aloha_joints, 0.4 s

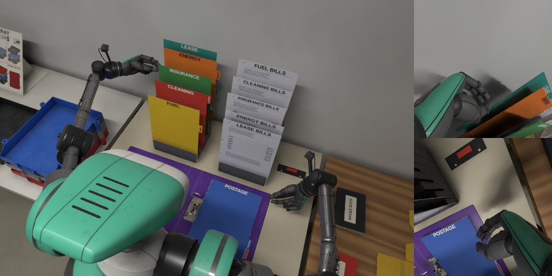R joints 40 65 -25 94 93 -96 82, 460 -306 101, -30 82 -49, 28 -41 -87, 7, tips 15 36 124, 23 58 125, 6 58 125, -10 39 63, -21 38 57. L joints 81 33 -29 32 117 -67 13, 733 278 311, 4 -100 -9, -100 -5 8, 7, tips 15 -36 124, 24 -58 125, 6 -58 126, -10 -41 66, -22 -39 59. Torso joints 202. Base. Camera -153 -252 1137, 59 20 -78, 35 -94 2
[1.408, 0.573, -0.497, 0.550, 2.036, -1.170, 0.227, 0.07, 0.015, -0.036, 0.124, 0.024, -0.058, 0.125, 0.006, -0.058, 0.126, -0.010, -0.041, 0.066, -0.022, -0.039, 0.059, 0.694, 1.127, -0.437, 1.632, 1.617, -1.667, 1.434, 0.07, 0.015, 0.036, 0.124, 0.023, 0.058, 0.125, 0.006, 0.058, 0.125, -0.010, 0.039, 0.063, -0.021, 0.038, 0.057, 0.202, 0.000, 0.000, 0.000]

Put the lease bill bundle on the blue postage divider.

[1.401, 0.577, -0.496, 0.564, 2.037, -1.167, 0.232, 0.07, 0.016, -0.036, 0.124, 0.023, -0.058, 0.125, 0.006, -0.058, 0.126, -0.010, -0.041, 0.066, -0.021, -0.039, 0.059, 0.861, 0.996, -0.391, 1.426, 1.634, -1.672, 1.098, 0.07, 0.015, 0.036, 0.124, 0.023, 0.058, 0.125, 0.006, 0.057, 0.125, -0.010, 0.039, 0.065, -0.021, 0.039, 0.059, 0.202, 0.000, 0.000, 0.000]
